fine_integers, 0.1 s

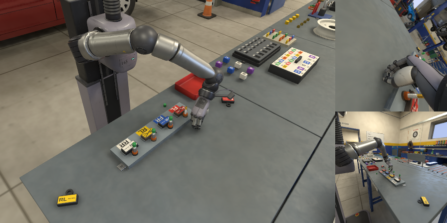R 520 23 866, 0 -1 -100, 18 -98 0, 7, tips 13 29 104, 20 48 106, 5 49 105, -9 36 47. Base. Camera 852 -548 1524, -49 55 -68, 72 69 4
51990,2312,86618,31234,2884,-84,688,1302,2905,10431,2018,4848,10563,535,4858,10510,-869,3609,4712,0,0,0

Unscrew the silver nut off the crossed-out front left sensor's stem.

52055,2289,86551,31238,2899,-90,0,1302,3505,10331,1918,4448,10463,535,4558,10410,-867,3613,4704,-10,-8,0
